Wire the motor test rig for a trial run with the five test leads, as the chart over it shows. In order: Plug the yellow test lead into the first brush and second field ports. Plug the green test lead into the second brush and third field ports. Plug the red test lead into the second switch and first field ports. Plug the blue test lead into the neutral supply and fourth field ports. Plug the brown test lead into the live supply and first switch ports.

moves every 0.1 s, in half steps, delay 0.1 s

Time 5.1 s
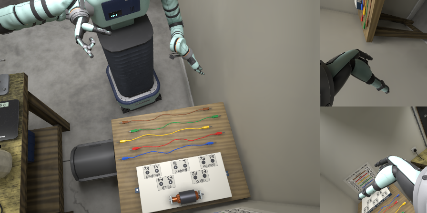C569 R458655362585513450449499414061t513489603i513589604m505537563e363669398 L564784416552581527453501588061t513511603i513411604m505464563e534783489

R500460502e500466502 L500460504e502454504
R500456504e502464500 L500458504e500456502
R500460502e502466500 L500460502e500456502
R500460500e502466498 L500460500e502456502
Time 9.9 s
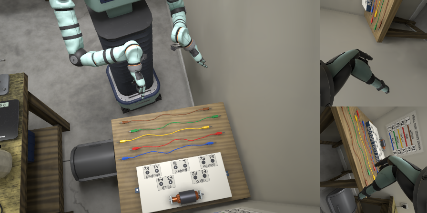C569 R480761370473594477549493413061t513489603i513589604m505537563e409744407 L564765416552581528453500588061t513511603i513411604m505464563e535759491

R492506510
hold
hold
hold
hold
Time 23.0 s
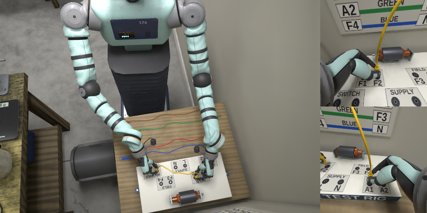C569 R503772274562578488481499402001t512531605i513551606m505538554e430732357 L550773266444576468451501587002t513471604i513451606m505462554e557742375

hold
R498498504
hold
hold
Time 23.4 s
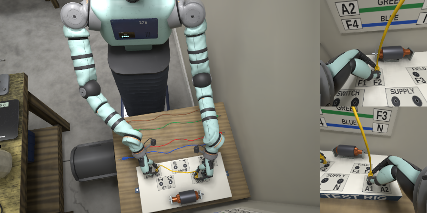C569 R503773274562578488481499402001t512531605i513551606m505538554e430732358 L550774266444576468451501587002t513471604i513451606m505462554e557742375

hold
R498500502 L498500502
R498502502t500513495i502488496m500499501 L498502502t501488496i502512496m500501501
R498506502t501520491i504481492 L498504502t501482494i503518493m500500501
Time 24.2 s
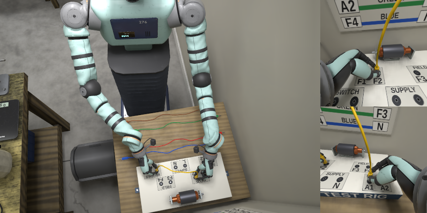C569 R502775274562578488482499402000t511533604i516550606m505537554e431732358 L550776266444576468451501587000t513470604i513451606m505463554e557742374

R496518500m500500499 L500516504t504468481i508534479
R494522500i507464477 L500520504t504465478i508536476
R494524500 L500522502t503466479
L500520502502500498500
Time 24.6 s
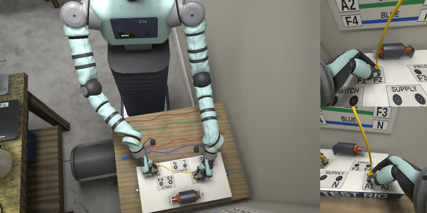C569 R502777274562577487482499402000t514533604i514550606m505538553e431732358 L550778266444576467451502587000t515469604i513451606m505463553e557742374

R496514502
hold
hold
R496506500t501519491i503479491 L500506504t500481492i503521491
R496500500t499500500i500499500 L500500504t500499500i500501500
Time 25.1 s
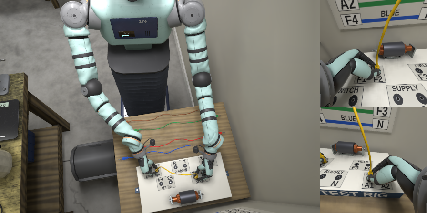C569 R502778274562577487482498402000t515533604i514551606m505538553e432732358 L550778266444576467451503587000t516468604i514451606m505463553e557742374

R496498502t500499500i500501500 L500496502t500501500i500499500
R496494504i500502500 L500492504t500501500
R488482506t500499499i500502499e482496495 L512476510498500500500t500501499i500499499
R478466507500500502500i500502500 L525458519494500496500t500502499i500498499
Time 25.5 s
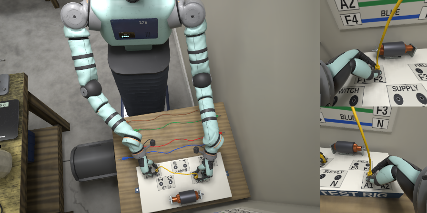C569 R502777274562578488481499402002t515530605i514553606m505538553e431733358 L550778266444577468451501587003t516471604i514449606m505463553e557742375

R476452511500498504500t499492500i499506500m500499503 L535440525488500490500t498507500i499493499m500500502
R478448511500498506500t498492500i499503500m500499506 L541434527481500483500i499494500m500501506
R486454510500498508500m500499506 L537440523475500481500t498504501m500501506
R492462510500498512500m500500505 L533450519473500479500t498502501m500501504
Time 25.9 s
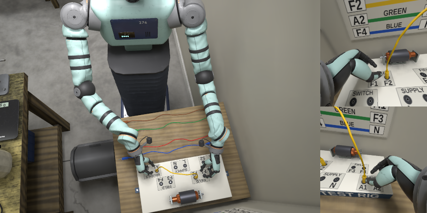C569 R497769276559580488482499402010t514524604i513557606m505537556e423732358 L558767270450577461452513587010t515476604i513444605m505463556e562746381

R493468516501496516500m500500502 L525460525477500475500m500501503
R491472526501494518500m500500502 L517466537479498471500t499500500i499501500m500500502
R489476538499494522500t499500501m500500502 L510472552483496467500m500500502
R484482546499494526500 L504478564489494466500i500501500m500499501
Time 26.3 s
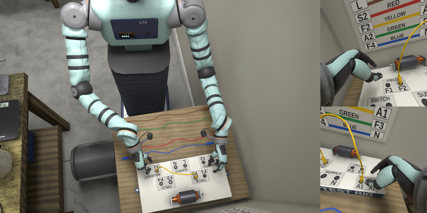C569 R495762279550586490485497401012t514522604i513557605m505536560e421731357 L565758276465577446456537582012t513478605i513443606m505464561e565750390

R484486554501494530500 L500484572493492466500m500499501
R482490557501492532500e490502502 L495490576497492466500m500499501
R482494559501492532500e490502502 L493494580499492466500
R480498561501492534500 L493498582503490466500e478522569
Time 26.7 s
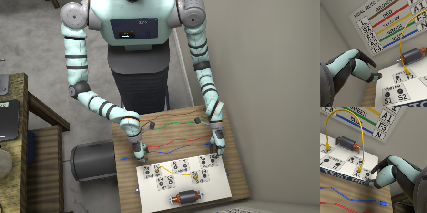C569 R491760290531595491491494401012t513522605i513557605m505536562e418732358 L567755291489580440464553577012t513478604i513443606m505464562e561757404

R480500561503492534500 L493502584505488466500e490516570
R482502561503492534500 L495506584507490466500
R482504559501492536500 L501510582511490466500e492508566
R482508557501492536500 L505512578515490468500e496502562
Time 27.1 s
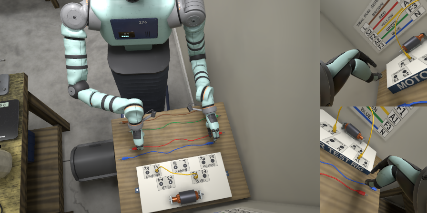C569 R486760303506600493499493400012t513522605i513557605m505536562e417735359 L567755309515581443472559576012t513478604i513443606m505463562e558761420

R482512551501492536500 L510518572517490469500e496500556
R484516548501494536500 L516524567521492471500
R487518542501494534500 L522528561525492475500
R485520536501492532500 L526530555529492477500
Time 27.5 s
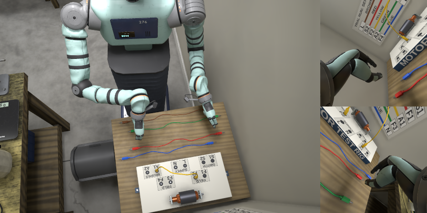C569 R482763315480598492506493400012t513522605i513557605m505536562e420739363 L570759326538581455480555581012t513478604i513443606m505463562e557761433

R487522530501494528500 L526532547531492481500
R487526526501494526500 L525536541531494483500
R489530522501494524500 L523536535533494485500
R491532518501496522500e508504504 L519536529534496489500
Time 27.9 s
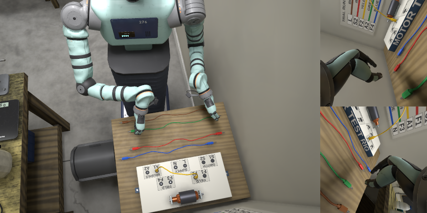C569 R478768321459591491513496401012t513522605i513557605m505536562e422742367 L577767337552582475483538591012t513478604i513443606m505463562e557761439

R493534516501496520500e506502502 L513538520536498493500
R496536512499496516500e506502502 L512540514536498495500
R496534508500498512500e506500502 L506534510532498497500
R496528506500498508500 L502528506526500501500e507500474
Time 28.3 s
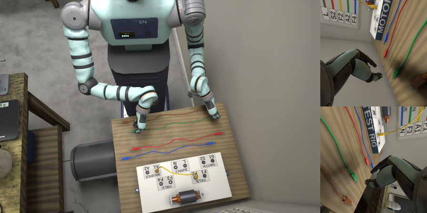C569 R477776324445583490517499401012t513522605i513557605m505536562e424743368 L581776342558581499483514598012t513478604i513443606m505463562e557761436

R498516504 L500516502516500503500e513498482
Le504500490
R500498502500500500500 L498498502502500500500
hold
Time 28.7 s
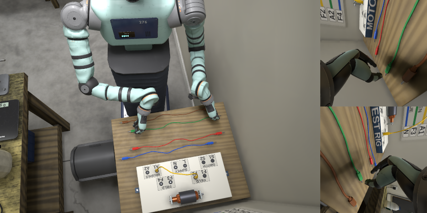C569 R476780325442581489518499402012t513522605i513557605m505536562e424743368 L581781343558581510483500599012t513478604i513443606m505463562e558761433

hold
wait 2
L498496500
hold
hold
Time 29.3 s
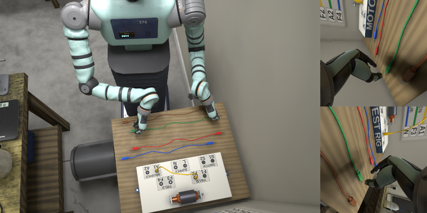C569 R477781325442581489518499402012t513522605i513557605m505536562e425743368 L581781343558581510483500599012t513478604i513443606m505463562e558761432

hold
R498512502497500516500 L494512502503500484500
R498526504495500530500 L488528502505500470500
R500534504495500528500 L488534500505502470500
R500536502497500522500 L492536500503502478500
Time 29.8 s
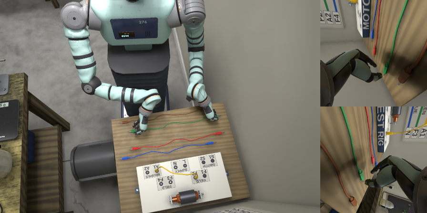C569 R476784325433573488517500402012t513522605i513557605m505536562e429744369 L580784343567574512483500599012t513478604i513443606m505463562e558761433

R500528502498500512500 L496530502500500488500
R498518502500500504500 L496518502500500494500
R498508504 L496506502
L498502502
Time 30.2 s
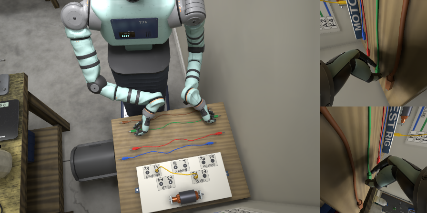C569 R476790325425565487517500401012t513522605i513557605m505536562e434744370 L580790343575565512483500599012t512478604i513444606m505463562e557761432

R498500502
Ri500499500
Rt501504500i500496500 Lt501498500i500504500
Rt500506500i500494500 Lt501495500i501506500
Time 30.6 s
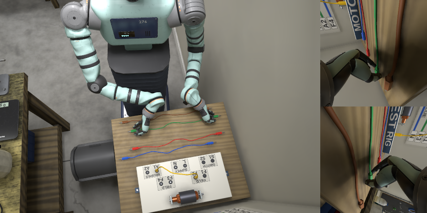C569 R476790325425565487517500402012t512522605i513557606m505536562e434743370 L580791343575565512484501599012t512478604i512443606m505463562e558761432

Rt501506500i501494500 Li501507500
Rt501506500i501493500 Lt501495500i501508499
Rt501506499i501492499 Lt501496500i502510499
R498500502500500500500t500506499i501491499 Lt501496500i502510499
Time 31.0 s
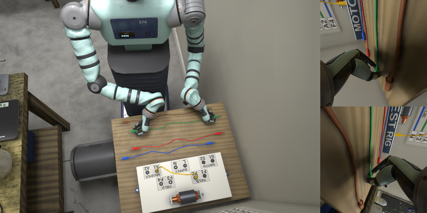C569 R476790325425565487517500402004t512529605i512554607m505536562e434743370 L580791342575565512484501599006t512473604i512446607m505463562e558761432

Ri501490499 Lt501495500i502511499
Rt500504499i501492498 Li502511498
Rt501508497i502489496m500500498 Lt501498499i502509497
Rt502512495i503487494m500500497 Lt501494498i502512496m500500499
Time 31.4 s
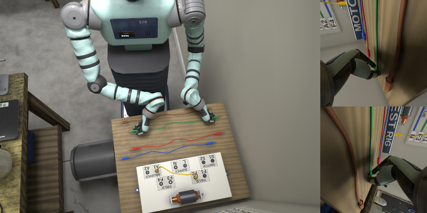C569 R476790325425565487517500402001t512530605i513550607m505536562e434743370 L580790342575565512484501599002t512470605i513449607m505463562e558761432

Lt502490496i503516494m500500497
Rt502513496i503484494m500500497 Lt501489496i503517494
Rt501512497i502484495 Lm500500497
Lm500500497
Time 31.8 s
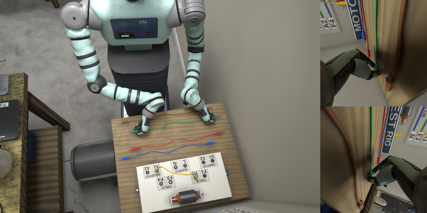C569 R476790325425565487517500402000t513532604i513551606m505536558e434743370 L580790342575565512484501599000t513469604i513450607m505463560e558761432

Rm500500497
Lm500500497
hold
R498498502500502498500t501514495i503483494m500500498 L500500504502498502500t501489496i503518494m500500498
R498486502500508492500i503482493e498500500 L498486504502490504500t501488496i503519493m500500498e490502490
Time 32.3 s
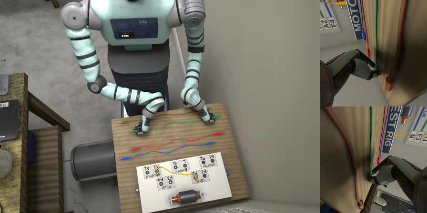C569 R476790325425565487517500402000t513531605i513551606m506537555e434743370 L580790342575565512484501599000t513469604i513450607m506463556e558761432

R498470500502516486500t501515494m500501498e498502502 L498472500500482506500m500500498e487504478
R498456496501522478500t501511496i502486495 L494456492496478510500t501489497i503515495e483504465
R498450494499524474500t501513496i502485495 L486448488496478514500t501493498i502510497m500499498e477504457
R496450492499520472500t502514495i503484495 L482446485493480516500i502509497m500499500e478502453
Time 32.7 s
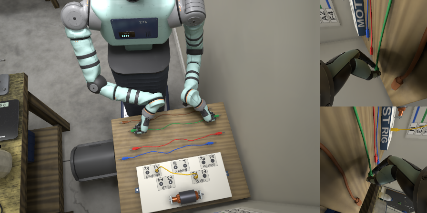C569 R476785324432573495507499400000t513531605i513550606m506537553e433744370 L579786342570569519473501596001t512471605i513452606m506463554e555762428

R498452490499516468500t502516494i503483494 L479448481493482518500t501489497i501510497e480500451
R498454488499514466500 L475450477491486522500t501491497i501508497m500500501e484498449
R498458486497512466500t501514495i502485494 L471452473489490524500e490496452
R499462484497508466500t501509497i502489496 L471454471489492524500e496494452
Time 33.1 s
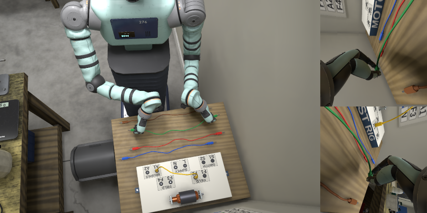C569 R477775322452587503493499400000t513531605i513549606m506538553e431746372 L574775338556579524460501592002t513471605i514452606m506462554e551762418

R501464484497504466500t501508498i502491497 L469456471489496526500t501492498m500501501e498492454
R501466484495502466500t501509497m500500501 L465458469487498526500e499490456
R501468482495502464500 L463460467485498528500e501488458
R501470478495502464500i501491497m500500502 L461462465485498528500e503488458
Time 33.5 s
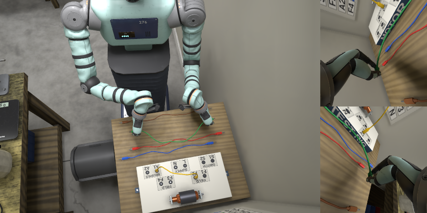C569 R478768318477597502488500401001t513530605i514549606m506538553e425745369 L567766330538590518456500590002t513471605i514452606m506463555e550761407

R501472472495502464500 L459464463485498530500e505486458
R505474466495502464500 L457468459485498532500t501491497e507486460
R507474462495502464500 L453470454483500531500e511484462
R507476456495502466500t501510497i501490497 L452474452483500531500t501490497i501510497m500500499e517484465
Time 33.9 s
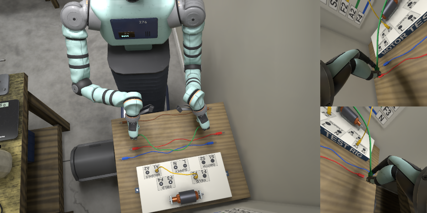C569 R480762311504600499487500401001t513530605i513550606m506538555e417742366 L557759321516598508454500589001t513471605i514452606m506463555e550757398

R510478450495502468500t501511497i501488497m500500499 L450480450483498531500t501489496i501512496m500499499e527482467
R512482446495502468500t501513496i502487496 L446484448483498533500t501487496i502514496e525482471
R514484440495502470500t501514496i502485495m500500498 L444488448481498533500t501486495i502515495m500500499e509486476
R514488434495502474500t502515495i503484494 L442492444481498533500t501485495i503516494m500500499e501488478
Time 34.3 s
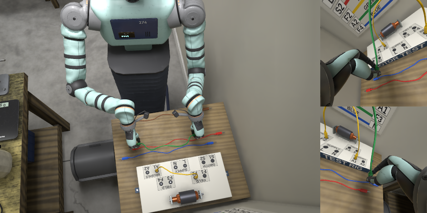C569 R483758300529596496485500401000t513531605i513550607m506538554e412738363 L545755309492600496453500588001t513471604i513451606m506462554e555754390

R516490433495504474500t502517494i503483494 L440498440481498533500e503486478
R518494433495504474500t501516494 L442502436481498531500t501486495e509482476
R518494433495502476500 L444502432481498531500e505482472
R516498438495502478500 L448506424481500531500
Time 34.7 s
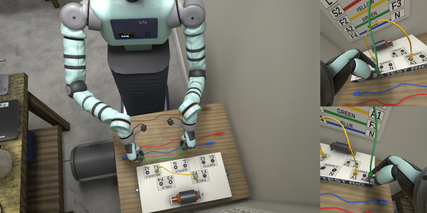C569 R487756284547588492483501401000t513531605i513549607m506538553e415733359 L531755295468593482452500588001t513471604i514452606m506462553e555750385

R512506448495504480500 L457510417483500529500
R507512468497502484500 L471514411485498524500
R502520486496502490500 L485522409487498518500
R500534496498502494500t501514495i502485494 L495534420492500512500
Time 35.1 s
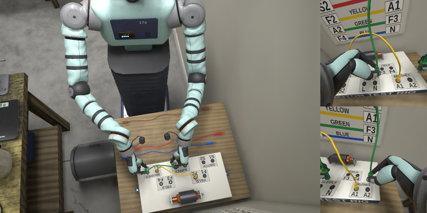C569 R491757273560579489482500402000t513531605i513550607m506538553e419730356 L521757276449582472451499587001t513471604i514452606m506462553e552745376

R500544502498500494500t501509497i502489496 L502544440494500506500
R500542504t501508497i502491497 L505544466494500502500
R500534504t501509497m500500501 L502534488
R500518504 L502520498498498500500
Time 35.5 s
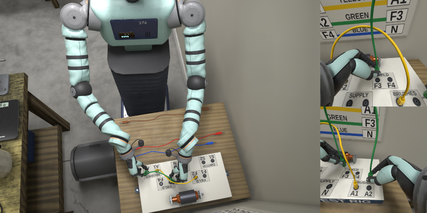C569 R491766272563576488481500402001t513530605i513550606m506538553e420733358 L520766261444577469451500587001t513471604i514452606m506462553e550738368

R500506504 Lt502490497i501511496
Lt501493498i500508498
Lt501492498m500500501
hold
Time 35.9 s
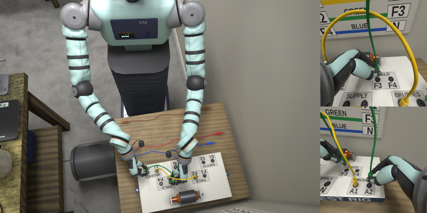C569 R491769272563577488481500402001t513530605i514550606m506538554e421734359 L520769261444577468451500587002t514471604i514451607m506462553e549738368

hold
hold
hold
L500498504
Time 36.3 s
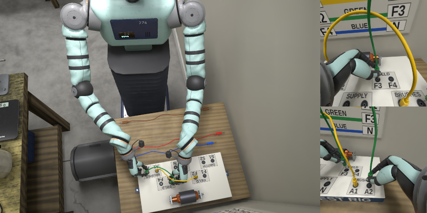C569 R491769272563577488481500402001t513530605i514550606m506538554e421734359 L520769261444577468451500587002t513471605i513451607m506462554e549738368

hold
L500496504
hold
hold
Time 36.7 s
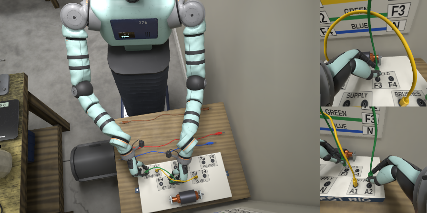C569 R491769272563577488481500402001t513530605i514550606m506538554e421734359 L520769261444577468451500587002t513471605i513451607m506462554e549738368

R500502504500500504500 L500500502498500496500
R502508504500500506500 L498504502498502492500
R502510504500500506500 L498508502498502494500
R500512504 L500510502498500498500
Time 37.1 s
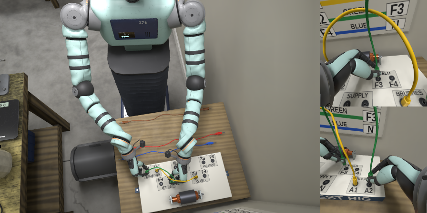C569 R491771272561578488481499402001t513530605i514550606m506538554e422734359 L520770261447578468451503587002t514471605i513451607m506462554e549738368

R500512502 L500510504
R500510502 L500510504
hold
L498498502
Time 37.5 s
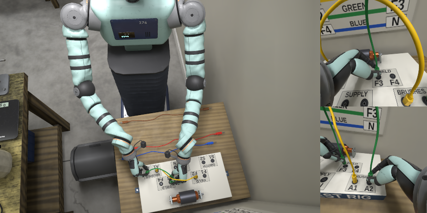C569 R491774272560579488481499402001t513530605i514550606m506538554e423734359 L521773261447578467451503587002t514471605i513451607m506462554e549738369

L498498502
R500498502
hold
Rt502511497i501489497m500500501 Lt500489496i502511496m500501501
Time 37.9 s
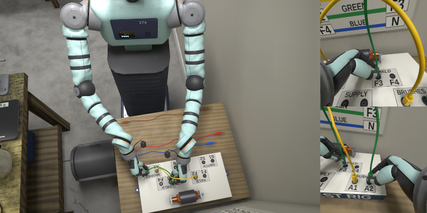C569 R491774272560579488481499402001t513530605i514550606m506538554e423734359 L520773261447578467451503587002t514471605i513451607m506462554e549738368

R500500502t502517494i502483494 L500500502t501482493i504519492
R500502502t502521491i503479491 L500502502t502477490i505524489
R500506504t502523490i504477489m500500499 L500506502t501479491i504522491m500499499
R498510504t503526488i505473487 L500510502t502475488i505525488
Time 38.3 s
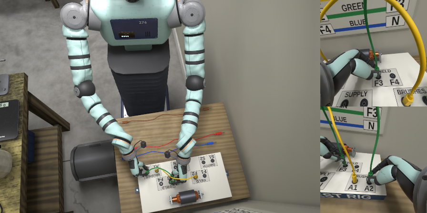C569 R491774272560579488481499402000t514531605i514550606m506538555e423734359 L521774261447578467451504587000t514470604i513452606m506463555e549738368

R498514502t503529485i505470484 L500514504t502472486i506529485
R498516502502500500500t504532482i506467481m500500499 L500518504t503470484i507533481m500500499
R498516502t505535479i508464478 L500516502t504467481i508536478
R498518502t505537476i509462474 L502518502t504465478i508539474
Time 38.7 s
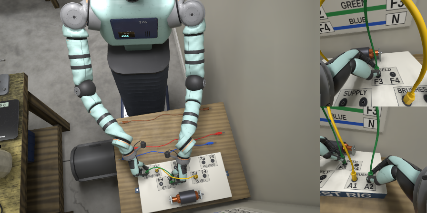C569 R491776272561579488482499402000t515532604i514549606m506538553e424734359 L520775261447578467451504587000t514469604i513452606m506462553e548738368

R498520502 L502522502
R498524502t503537477 L502526502
R498520500i509461474 Lt503466479i508540472
hold
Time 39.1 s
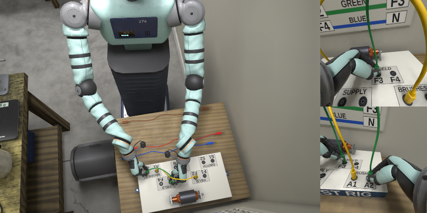C569 R491778272561578488482499402000t517533604i513550606m506538553e425734359 L521777261447578466451504587000t516468604i514451607m506462553e548738368

hold
hold
hold
R498508502t500520491i504478490 L502506502t500481492i503523490
R498502502t499500500i500499500 L502500502t499500500i500501500
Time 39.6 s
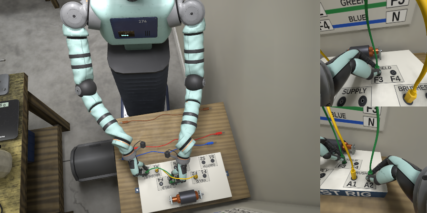C569 R491778272561578488482499402000t517532604i513550606m506538553e425734359 L521777261447578466451504587000t516468604i514451607m506462553e548738368

R498498502t500499500i500501500 L502498502t500501500i500499500
R496494502t500499500i500502500 L502494504t500501500i500499500
R484478507t500499499i500502499 L510478512498500498500t500501499i500498499
R469462515500500502500t500499499i500502499e456500503 L519460527496500496500t500501499i500498499
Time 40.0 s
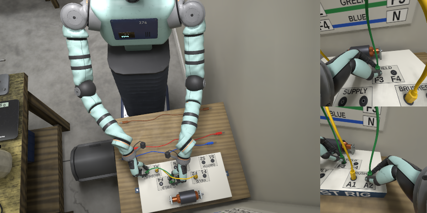C569 R490777272560579489482500402003t517529605i513552606m506538553e424735359 L521777261447578467451504587003t516472604i514449607m506462553e548739369

R457452527500498504500t498493499i499507499m500499503 L518452547488500490500t498507500i499492499m500501503
R449450538500498508500t497493500i500505500 L514452562481500483500i499493500m500501506e530544561
R451460542500498510500t497495500i500503500m500498504 L506464568475500481500t497505501i499496500m500501506
R461472543500496510500m500500505 L498476566473500479500m500500505
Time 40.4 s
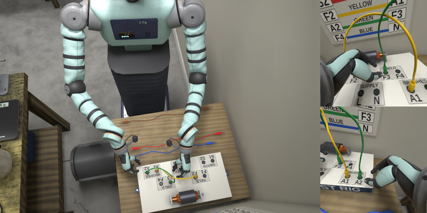C569 R481768278557582488482498402011t515523604i513557605m506537556e412736362 L526767272455579459452518586012t515477604i513443606m506463557e554746379

R471480539502496514500t498499500m500500505 L498484564475500475500i499501499m500500504
R479484537501496518500m499501504 L506488566479498471500m500500502
R487488536501494522500 L514490566485496469500m499500502
R497488532501492526500m500500502 L522492565489494468500
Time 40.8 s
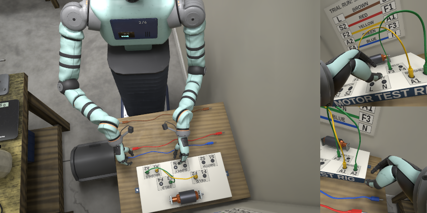C569 R474764287547588490485497401012t513522604i513557605m505536561e404738365 L527764286472578444457541580012t513479605i513443605m506464561e555756395

R505490528501492530500m500500501 L530496563493494466500
R511494526501492532500 L534496559497492466500e516510551
R515496523501492534500 L538498555499490466500
R517496521501492534500 L542500553501490466500
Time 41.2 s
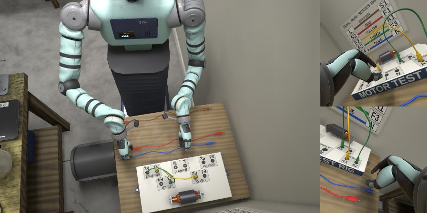C569 R475763293526596493492495400012t513522604i513557605m505536562e405736363 L535763299495580440465555576012t513478605i513443605m505464563e557759408

R517498521501492534500 L546500550505490466500
R517500519501492534500 L546500548509490466500
R515500517501492534500 L551504546511490466500
R511500516499492532500e533488485 L551504540511490470500e523496525
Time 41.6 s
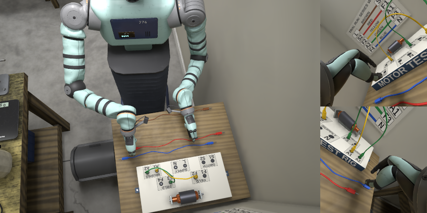C569 R478764296500600494500494400012t513522604i513557605m505536562e412735360 L546764310520581444474559576012t513478605i513443605m505464563e560760417

R506500512499496520500 L531500523509494482500
L508500508
R498498500
R498498500
